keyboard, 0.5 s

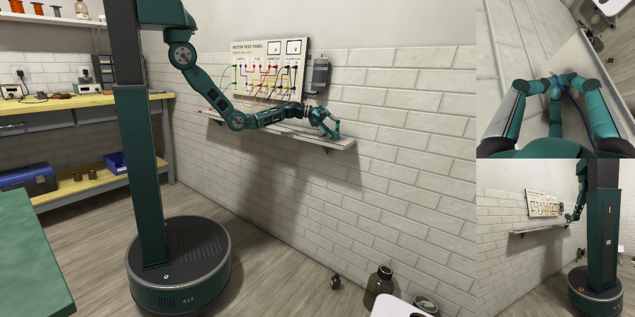R 451 308 1076, 71 65 -26, -59 76 28, 5, tips 0 -6 148, 11 7 152, -11 6 152. Base. Camera 1133, 0 37 93, 100 -1 0

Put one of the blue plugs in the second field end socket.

> a32 f3 s54 i4 e19 l2 x5
